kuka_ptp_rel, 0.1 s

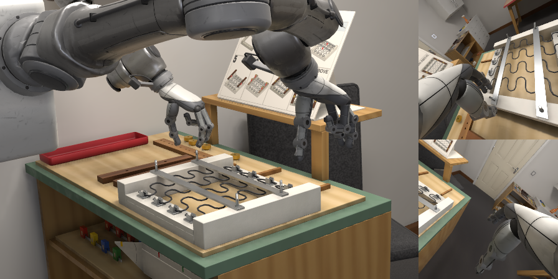R joints 54 103 -60 121 -107 48 -134, 505 -395 235, 0 0 -100, 100 -1 0, 104, tips 9 -10 133, 26 112 135, 7 113 135, -11 43 72. L joints 96 62 -128 122 15 -19 84, 561 133 131, 2 1 -100, -64 77 0, 42, tips 14 -22 134, 26 -80 136, 7 -80 135, -11 -43 71. Torso joints 750. Base. Camera -352 -1279 592, 55 79 -26, 81 -58 -5

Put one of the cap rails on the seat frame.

L: PTP_REL {A1 1.27, A2 0.99, A3 -2.39, A4 -1.45, A5 -0.48, A6 5.37, A7 -3.41}
L: GRIP(41.4)
